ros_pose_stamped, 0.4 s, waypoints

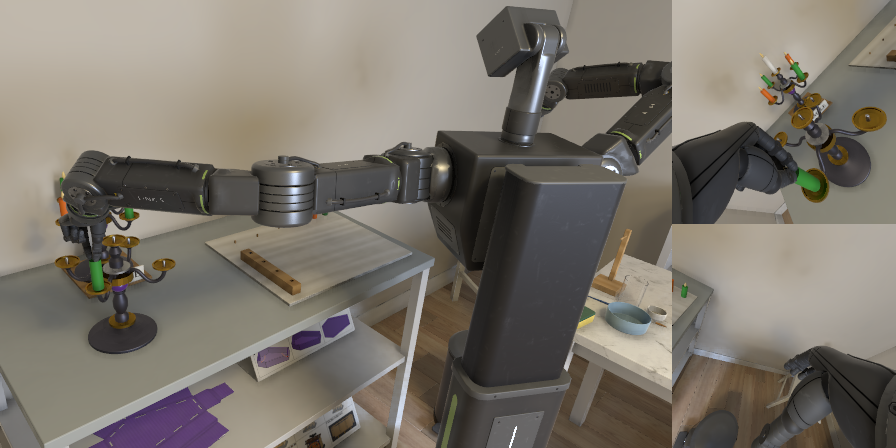R 482 -300 1184, 0 0 -100, 100 0 0, 81, tips 13 -10 103, 18 89 104, 3 90 105, -11 90 102, -24 88 86. L 97 780 1068, 0 0 -100, -91 -42 0, 0, tips 12 -34 104, 20 -42 105, 5 -45 105, -8 -34 50, -18 -34 45. Base. Camera -803 594 1543, 87 -25 -42, -24 -97 9
right_pose: {position: {x: 0.4818, y: -0.2998, z: 1.1844}, orientation: {x: -0.707, y: -0.707, z: 0.001, w: 0.000}}
right_gripper: {position: 0.0806}
right_thumb: {thumb_x: 0.0125, thumb_y: -0.0104, thumb_z: 0.1033}
right_index: {index_x: 0.0177, index_y: 0.0890, index_z: 0.1043}
right_middle: {middle_x: 0.0033, middle_y: 0.0896, middle_z: 0.1053}
right_ring: {ring_x: -0.0105, ring_y: 0.0899, ring_z: 0.1022}
right_little: {little_x: -0.0237, little_y: 0.0878, little_z: 0.0858}
left_pose: {position: {x: 0.0970, y: 0.7805, z: 1.0676}, orientation: {x: 0.841, y: -0.541, z: -0.001, w: 0.001}}
left_gripper: {position: 0.0000}
left_thumb: {thumb_x: 0.0124, thumb_y: -0.0336, thumb_z: 0.1045}
left_index: {index_x: 0.0198, index_y: -0.0424, index_z: 0.1053}
left_middle: {middle_x: 0.0046, middle_y: -0.0454, middle_z: 0.1053}
left_ring: {ring_x: -0.0078, ring_y: -0.0336, ring_z: 0.0501}
left_little: {little_x: -0.0179, little_y: -0.0339, little_z: 0.0449}
base: {forward: 0.0000, left: 0.0000, turn_left: 0.000}

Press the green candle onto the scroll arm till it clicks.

right_pose: {position: {x: 0.4817, y: -0.3002, z: 1.1843}, orientation: {x: -0.707, y: -0.707, z: 0.000, w: 0.001}}
left_pose: {position: {x: 0.0970, y: 0.7806, z: 1.0603}, orientation: {x: 0.841, y: -0.541, z: -0.001, w: 0.001}}
left_thumb: {thumb_x: 0.0136, thumb_y: -0.0430, thumb_z: 0.1014}
left_index: {index_x: 0.0184, index_y: -0.0377, index_z: 0.1035}
left_middle: {middle_x: 0.0045, middle_y: -0.0399, middle_z: 0.1028}
left_ring: {ring_x: -0.0088, ring_y: -0.0346, ring_z: 0.0481}
left_little: {little_x: -0.0180, little_y: -0.0353, little_z: 0.0429}
